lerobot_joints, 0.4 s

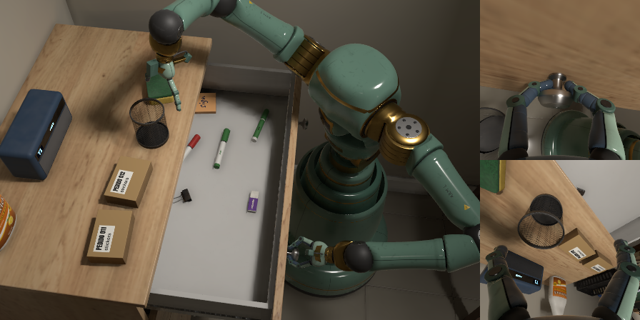R joints 150 43 -112 79 115 -98 -61, 471 -218 1009, 20 2 -98, -8 100 0, 83, tips 0 -59 91, 0 58 91. L joints 97 85 -108 126 117 -17 66, 396 168 746, 47 -72 -51, -65 -67 34, 11, tips 0 10 94, 0 -12 95. Torso joints 172. Camera 773 464 1800, -34 -45 -82, -80 60 0
{"right_j1.pos": 150.1, "right_j2.pos": 42.5, "right_j3.pos": -112.0, "right_j4.pos": 78.7, "right_j5.pos": 115.3, "right_j6.pos": -97.9, "right_j7.pos": -61.3, "right_grip.pos": 100, "right_thumb_x.pos": 0.0, "right_thumb_y.pos": -58.7, "right_thumb_z.pos": 90.7, "right_index_x.pos": 0.0, "right_index_y.pos": 57.9, "right_index_z.pos": 91.2, "left_j1.pos": 97.5, "left_j2.pos": 84.8, "left_j3.pos": -108.4, "left_j4.pos": 125.9, "left_j5.pos": 117.0, "left_j6.pos": -17.2, "left_j7.pos": 66.4, "left_grip.pos": 13, "left_thumb_x.pos": 0.0, "left_thumb_y.pos": 9.7, "left_thumb_z.pos": 94.2, "left_index_x.pos": 0.0, "left_index_y.pos": -11.7, "left_index_z.pos": 95.1, "t1.pos": 171.6}

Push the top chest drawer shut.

{"right_j1.pos": 150.0, "right_j2.pos": 42.4, "right_j3.pos": -112.0, "right_j4.pos": 78.4, "right_j5.pos": 115.3, "right_j6.pos": -97.9, "right_j7.pos": -61.4, "right_grip.pos": 100, "right_thumb_x.pos": 0.0, "right_thumb_y.pos": -58.9, "right_thumb_z.pos": 89.9, "right_index_x.pos": 0.0, "right_index_y.pos": 58.0, "right_index_z.pos": 91.1, "left_j1.pos": 98.3, "left_j2.pos": 81.0, "left_j3.pos": -109.0, "left_j4.pos": 124.4, "left_j5.pos": 112.7, "left_j6.pos": -15.9, "left_j7.pos": 72.3, "left_grip.pos": 0, "left_thumb_x.pos": 0.0, "left_thumb_y.pos": -7.1, "left_thumb_z.pos": 84.3, "left_index_x.pos": 0.0, "left_index_y.pos": 11.3, "left_index_z.pos": 83.1, "t1.pos": 171.6}
